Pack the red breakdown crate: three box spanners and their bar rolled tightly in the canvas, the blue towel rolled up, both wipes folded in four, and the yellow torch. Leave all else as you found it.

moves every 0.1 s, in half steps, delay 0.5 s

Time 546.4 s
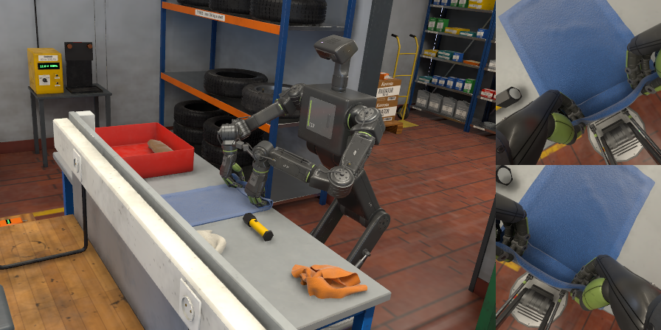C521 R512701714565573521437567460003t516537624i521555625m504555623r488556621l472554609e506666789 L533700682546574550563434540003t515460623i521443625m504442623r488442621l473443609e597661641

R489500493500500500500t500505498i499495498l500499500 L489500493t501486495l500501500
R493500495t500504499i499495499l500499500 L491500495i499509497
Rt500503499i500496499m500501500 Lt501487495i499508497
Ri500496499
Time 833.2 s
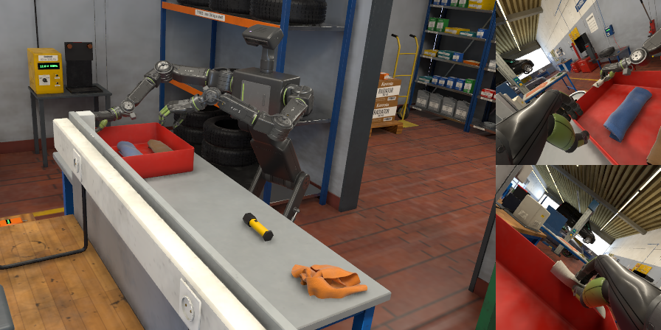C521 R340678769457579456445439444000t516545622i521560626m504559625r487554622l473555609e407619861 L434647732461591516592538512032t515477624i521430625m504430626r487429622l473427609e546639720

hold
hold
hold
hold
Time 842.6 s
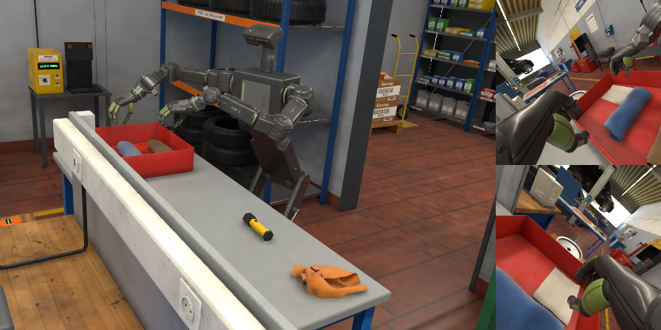C521 R371665783480597484427474437031t515524624i521570625m504570625r487570622l472572609e411623882 L434647732461591516592538512032t515477624i521430625m504430626r487429622l473427609e546639720

R573496472495492504500t500498500i500502500m500502500r500502500l500502500e497496490 L564506474501490502500
R590496465495490504500i500501500m500501500e495500484 L580506466501488502500
R592498467497490503500t500498500i500501500m500501500e494502477 L582508464503488500500
R589498466497490503500l500501500e493500472 L579508467503488500500
R587496468495490504500i500501500m500501500r501501500l500501500e491500466 L574508468502488499500
R587498468495490504500t500499500m500501500 L574508468502488499500
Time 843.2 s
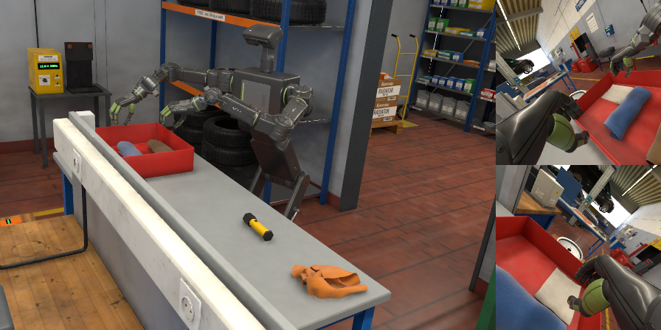C521 R374665782480596483427473437032t515523624i521571625m504571625r487571622l472573609e411623882 L437647731461591515592537513032t515477624i521430625m504430626r487429622l473427609e549639719

R587498468497492503500t500498500i500502500m500502500r500502500l500502500 L577506468501488502500
R589498466497490503500 L579508467501490502500
R590498465495490504500i500502500m500502500r500502500 L577508465503488500500i500499500m500499499r500499500l500499500
R589498466495490504500m500501500e493500434 L576510467502488499500
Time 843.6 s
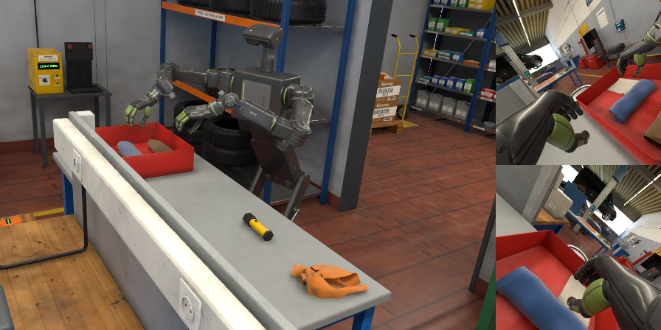C521 R393665774479595478433470432035t515521624i521572625m504572625r487572622l472575609e410623878 L454649723458590512590538523032t515477624i521430625m504430626r487429622l473427609e566642716

R587498468497490503500t500499500m500501500r500501500l500501500 L576508467502490499500m500499500
R587498468497490503500r500501500 L577508468501490502500
R587498468497490503500t500498500i500501500m500501500r500501500l500502500 L577508468501488502500t500501500
R587498468495490504500m500501500r500501500e509504416 L576508469502488499500
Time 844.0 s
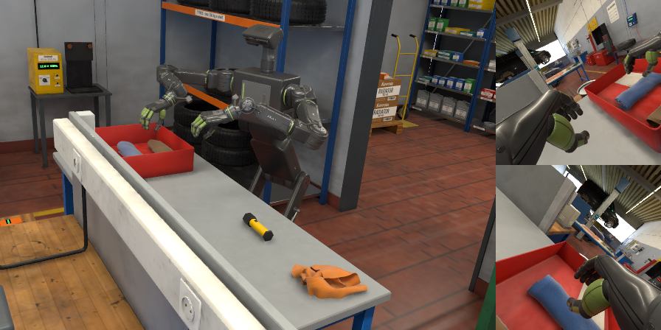C521 R412665767478594474439466429039t515520624i521574625m504574625r487574622l472576609e408624868 L470651716457590509587538531032t515477624i521430625m504430626r487429622l473427609e584644716

R587500468495490504500t500498500i500502500m500502500r500502500l500502500e518502408 L574508468502488499500
R586498469495492504500 L576508467503488500500
R580500471497492503500 L571508470501488502500
R549498484 L543504483
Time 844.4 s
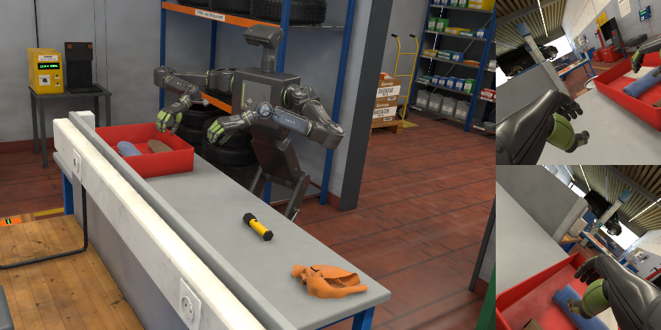C521 R431665759478593470445462425041t515519624i521575625m504575625r488575622l472577609e407625852 L487654708456590507584538539033t515477624i521429625m504429625r487428622l473427609e601643719

R516498497
R498498504499498498500
hold
hold
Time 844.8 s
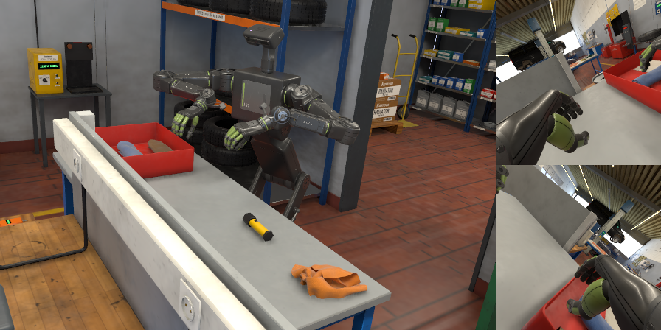C521 R450665751478591465452458423044t515517624i521576625m504577625r488577622l472579609e411626832 L504656701456590504580538547034t515478624i521429625m504429625r487428622l473427609e617639726

hold
R503498500
B500501500
B500503500
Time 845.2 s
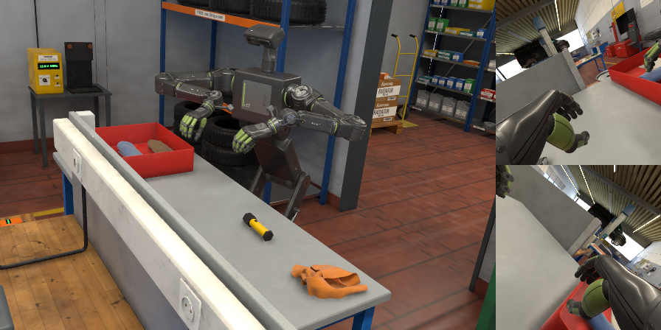C521 R456665749478591464454458422045t515517624i521577625m504577625r488578622l472579609e413627826 L509657698455589502578538549034t515478624i521429625m504429625r487428622l473427609e621637729

B501506499
B501510498
B502514497
B502518496
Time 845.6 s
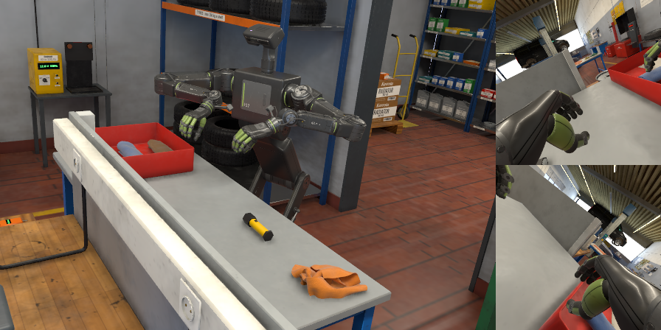C521 R456665749478591464454458422045t515517624i521577625m504577625r488578622l472579609e413627826 L509657698455589502578538549034t515478624i521429625m504429625r487428622l473427609e621637729

B502521496
B503524495
B503527494
L501498502 B504530494
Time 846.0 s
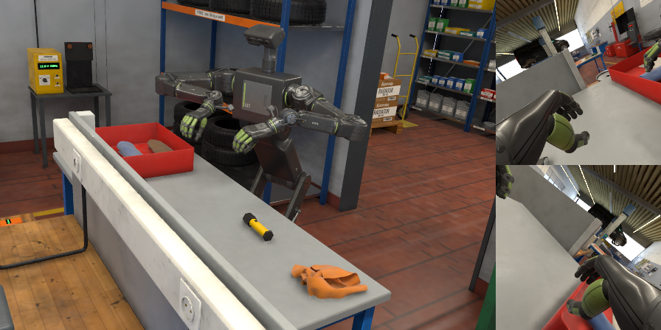C521 R457665747479591463454458422045t515517624i521577625m504577625r488578622l472579609e415627825 L510656697455589502578538549034t515478624i521429625m504429625r487428622l473427609e623637727

B504533494
R501498502 B504537493
B504540492
B505542491
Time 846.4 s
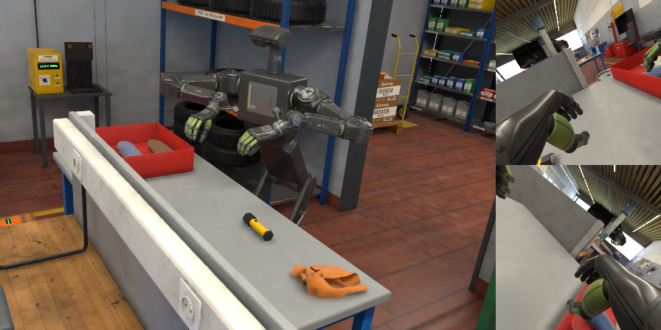C521 R463665742478591464453458423045t515517624i521577625m504577625r488578622l472579609e421627820 L515657691455589503579538548034t515478624i521429625m504429625r487428622l473427609e628637720

B506545491
B506547491
B506549490
B506552489
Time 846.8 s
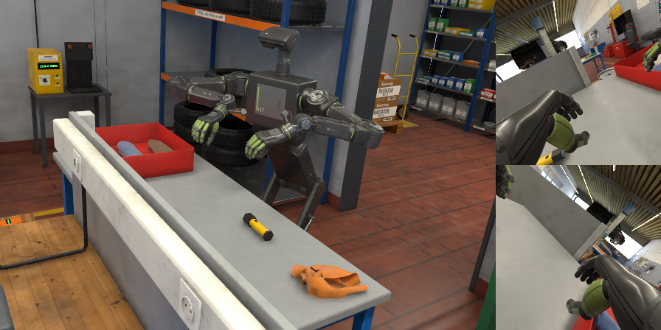C521 R472665734477591464451458424045t515517624i521577625m504577625r488578622l472579609e432627813 L523657682456589504580538546034t515478624i521429625m504429625r487428622l473427609e637637708

B506555489
B507555489
B507558488
B507559488
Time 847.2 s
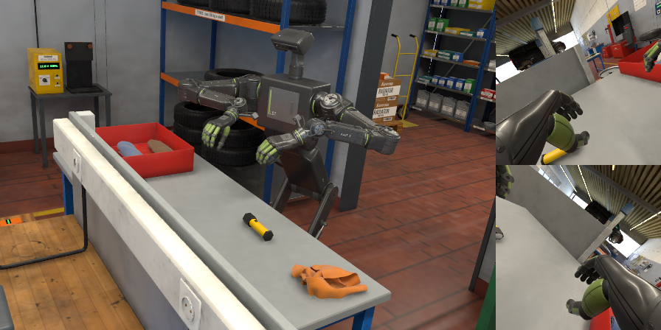C521 R484665722476591465449458425045t515517624i521577625m504577625r488578622l472579609e446627802 L534657669456589505581538544034t515478624i521429625m504429625r487428622l473427609e648637692

B507562488
B508562488
B508563487
B508565487
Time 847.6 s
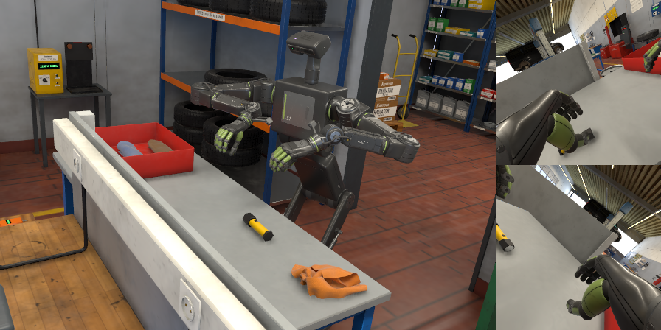C521 R498665708475591466447458427045t515517624i521577625m504577625r488578622l472579609e462627789 L546656653456589507583538542034t515478624i521429625m504429625r487428622l473427609e661637672

B508565487
B508566487
B508566486
B508567486
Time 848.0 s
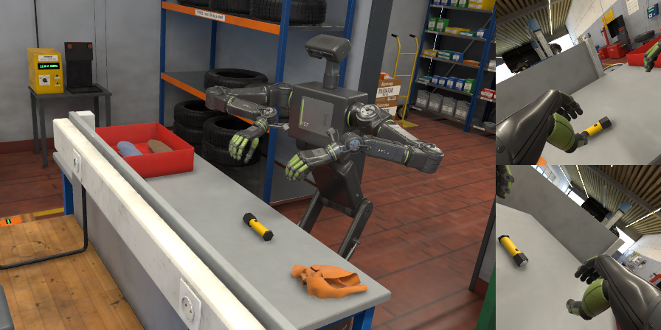C521 R511665693474591467444458429045t515517624i521577625m504577625r488578622l472579609e480627774 L557657636456589508584538539034t515478624i521429625m504429625r487428622l473427609e674637649

B509567486
B509567487
B508567487
B508566487
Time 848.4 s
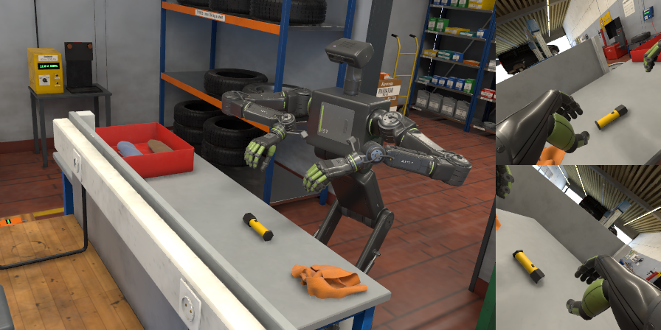C521 R529665672472591468441458431045t515517624i521577625m504577625r488578622l472579609e499627756 L572657613456589510586538535034t515478624i521429625m504429625r487428622l473427609e688637624

B508565487
B508564487
B507562487
B507562488
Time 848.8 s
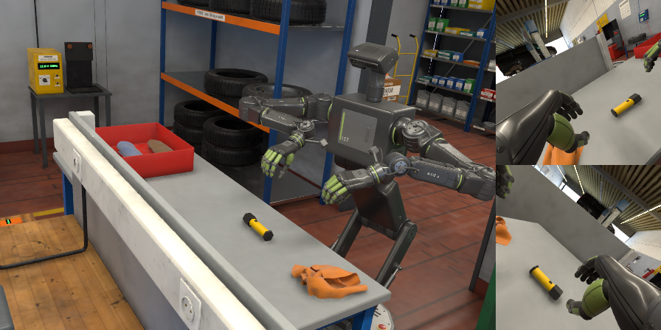C521 R544665653471591469438458434045t515517624i521577625m504577625r488578622l472579609e518627737 L584657592457589512587538531034t515478624i521429625m504429625r487428622l473427609e701637597

B507561488
B507559488
B507557488
B507556489
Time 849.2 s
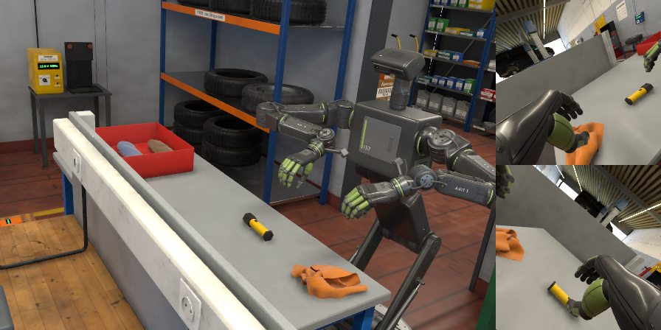C521 R558665632470591470436458436045t515517624i521577625m504577625r488578622l472579609e535627718 L596657570457589514588538528034t515478624i521429625m504429625r487428622l473427609e712637571

B507554489
B506551490
B506549490
B506547490
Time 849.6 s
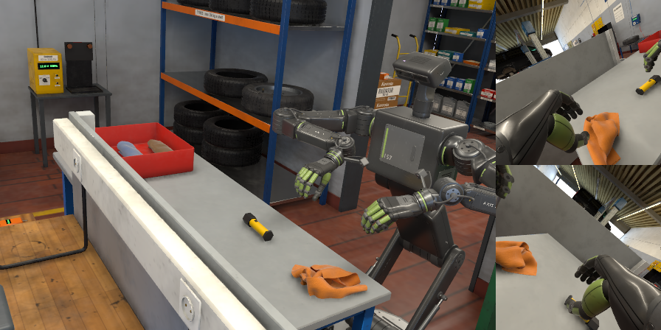C521 R570665613469591471433458439045t515517624i521577625m504577625r488578622l472579609e551627700 L606657550458589515589538524034t515478624i521429625m504429625r487428622l473427609e722637546

B505544491
B505542492
B505538493
B504535493
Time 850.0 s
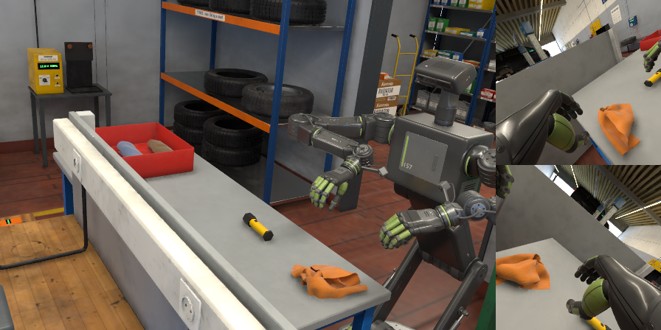C521 R580665596468591473431458441045t515517624i521577625m504577625r488578622l472579609e564627684 L614657531458589517590538522034t515478624i521429625m504429625r487428622l473427609e730637524

B503533493
B503529494
B503526495
B503523495
